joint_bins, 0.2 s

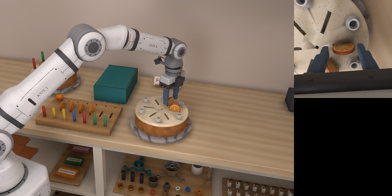R joints 33 48 61 0 70 -104, 637 -369 105, 0 0 -100, 95 -32 0, 55. Torso joints 472. Base. Camera -398 -674 752, 80 32 -52, 39 -92 4

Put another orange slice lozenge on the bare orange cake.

128 124 121 128 139 128 126 128 128 128 128
